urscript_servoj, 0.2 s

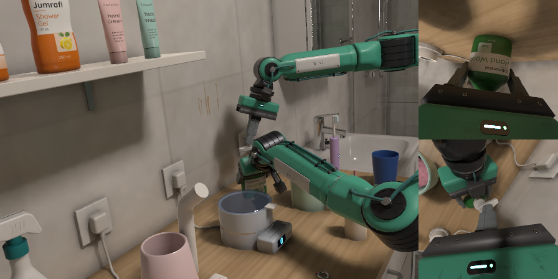R joints 88 -18 -88 26 -90 69 -93, 769 199 185, 21 29 -93, 65 68 36, 0. L joints 43 32 -40 81 59 -51 -13, 773 191 65, 59 -48 -65, 62 79 -2, 76. Torso joints 726. Camera 191 1110 488, 60 -75 -26, -80 -60 -11
servoj([1.5372, -0.3178, -1.5393, 0.4565, -1.5637, 1.1969, -1.6238]) # right
rq_move(255) # right
servoj([0.7431, 0.5520, -0.7003, 1.4142, 1.0261, -0.8890, -0.2281]) # left
rq_move(79) # left
set_torso([0.726])

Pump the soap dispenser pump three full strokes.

servoj([1.5103, -0.3224, -1.5486, 0.4463, -1.5717, 1.1735, -1.6311]) # right
servoj([0.7434, 0.5502, -0.7007, 1.4097, 1.0270, -0.8874, -0.2303]) # left
rq_move(102) # left
